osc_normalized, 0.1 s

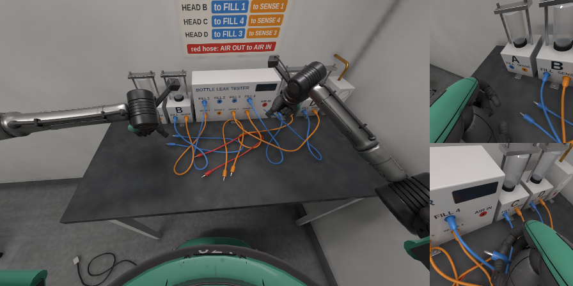R 552 -212 978, 12 36 -93, 68 -71 -19, 1, tips 18 33 108, 19 54 110, 7 45 63, -10 42 56, -22 42 51. L 460 192 979, 22 -15 -96, -57 -82 0, 14, tips 17 -27 107, 17 -67 108, 6 -44 74, -10 -40 66, -21 -39 59. Base. Head 0 47. Camera 109 0 1351, 63 0 -78, 0 -100 0

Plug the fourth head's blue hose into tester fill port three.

[0.013, 0.114, -0.007, 0.031, 0.026, -0.174, 1.00, 0.000, 0.000, 0.000, 0.000, 0.000, 0.000, 0.000, 0.000, 0.000, 0.000, 0.000, 0.000, 0.000, 0.000, 0.000, 0.000, 0.000, 0.000, 0.000, 0.000, 0.000, 0.71, 0.000, 0.000, 0.000, 0.000, 0.000, 0.000, 0.000, 0.000, 0.000, 0.000, 0.000, 0.000, 0.000, 0.000, 0.000, 0.000, 0.000, 0.000, 0.000, 0.000]
